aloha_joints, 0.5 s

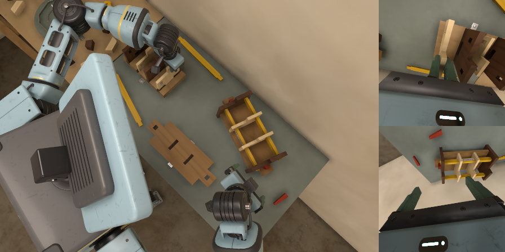R joints 100 63 -49 129 78 -104 58, 448 -298 302, 49 -1 -87, -1 100 -2, 110. L joints 120 42 -99 98 -84 87 -114, 511 216 160, 0 1 -100, -17 99 1, 12. Torso joints 452. Base. Camera 289 -210 1137, 14 19 -97, 81 -59 0
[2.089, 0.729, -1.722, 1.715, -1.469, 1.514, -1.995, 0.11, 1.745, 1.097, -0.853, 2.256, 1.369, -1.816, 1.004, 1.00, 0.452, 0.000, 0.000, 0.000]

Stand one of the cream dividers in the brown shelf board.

[2.143, 0.561, -1.682, 1.881, -1.401, 1.524, -1.666, 0.00, 1.744, 1.098, -0.853, 2.256, 1.369, -1.816, 1.004, 1.00, 0.452, 0.000, 0.000, 0.000]
